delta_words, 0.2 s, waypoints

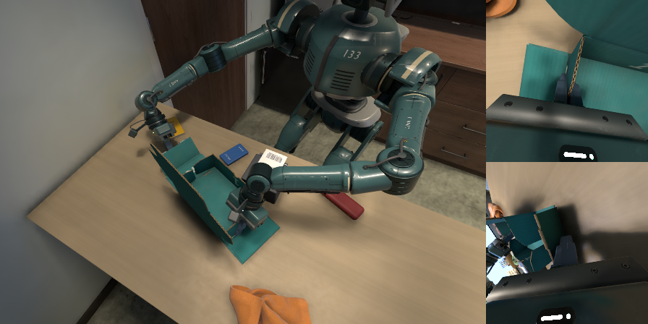R -250 708 534, 37 74 -56, -50 66 56, 0. L -26 715 274, -30 91 -28, -68 0 73, 3. Base. Camera 734, -1 81 59, 100 1 0

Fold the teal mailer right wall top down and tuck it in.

R right 8 down 4 near 12 tipaway 1 tipleft 1 L down 22 away 2 tipaway 1 tipright 1 close 3 B500500500
